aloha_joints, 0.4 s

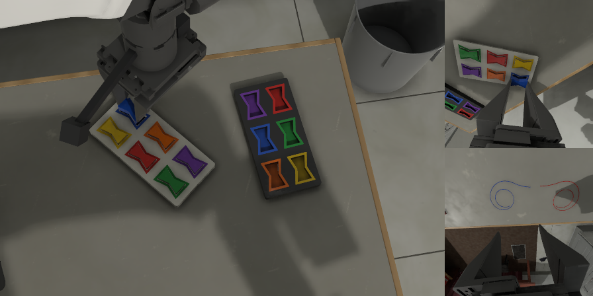R joints 1 22 77 78 92 4, 399 -297 127, 6 -4 -100, 4 100 -4, 75. L joints -16 7 117 57 89 13, 296 356 37, -1 -1 -100, -48 88 -1, 29. Camera 273 48 789, 14 28 -95, 94 -34 4
[-0.282, 0.123, 2.038, 0.996, 1.560, 0.221, 0.38, 0.021, 0.378, 1.344, 1.361, 1.610, 0.061, 1.00]

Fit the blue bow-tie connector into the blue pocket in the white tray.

[-0.280, 0.132, 2.060, 0.955, 1.562, 0.228, 0.25, 0.021, 0.378, 1.344, 1.361, 1.610, 0.061, 1.00]
